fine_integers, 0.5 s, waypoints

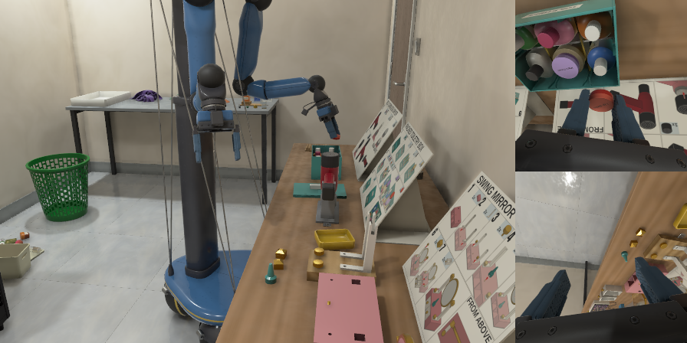R 325 -527 1012, 27 -34 -90, 76 65 -2, 94. L 410 258 912, 39 1 -92, -1 100 1, 34. Base. Camera 925 -1471 1336, -43 85 -31, 89 45 -1
32526,-52712,101152,11295,24833,-2826,9400,41044,25832,91197,-116,27368,102,3401,0,0,0

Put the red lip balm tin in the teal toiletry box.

32545,-52704,101149,11293,24834,-2823,9400,41680,18972,89039,2462,26961,-665,4,4,-2,8
